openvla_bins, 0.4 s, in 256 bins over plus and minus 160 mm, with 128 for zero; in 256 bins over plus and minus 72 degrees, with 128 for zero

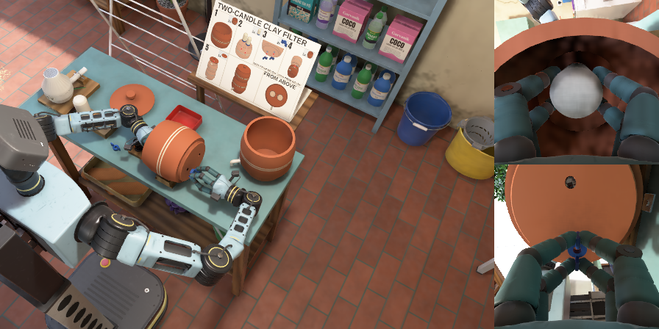R -177 33 1462, -86 -46 23, -10 59 80, 0, tips 18 -5 130, 19 9 130, -19 7 130, -19 -7 130. L -297 -31 1494, 66 68 -33, 2 43 90, 33, tips 19 24 130, 19 -25 130, -19 -25 130, -19 25 130. Base. Camera 2194, 6 -53 -85

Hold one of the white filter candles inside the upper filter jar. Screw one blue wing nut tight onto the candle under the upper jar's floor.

127 128 128 128 128 128 0 128 128 128 128 128 128 128 128 128 128 128 128 138 133 126 128 128 128 40 128 128 128 128 128 128 128 128 128 128 128 128 128 128 128
